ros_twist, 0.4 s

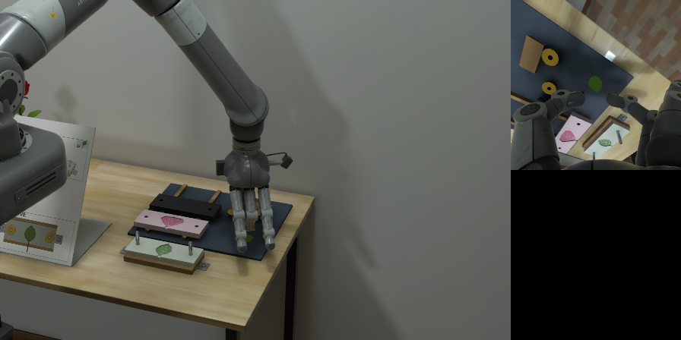R 589 -193 819, -1 0 -100, -76 -64 0, 33, tips 0 -29 158, 30 123 158, 0 27 160, -30 125 157. Camera -827 -979 1801, 78 42 -47, 48 -88 2

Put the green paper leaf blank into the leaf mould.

twist: {linear: {x: 0.003, y: -0.002, z: -0.009}, angular: {x: 0.00, y: 0.00, z: 0.00}}
gripper: {position: 0.034}
thumb: {thumb_x: 0.000, thumb_y: 0.000, thumb_z: 0.000}
index: {index_x: 0.000, index_y: 0.000, index_z: 0.000}
middle: {middle_x: 0.000, middle_y: 0.000, middle_z: 0.000}
ring: {ring_x: 0.000, ring_y: 0.000, ring_z: 0.000}
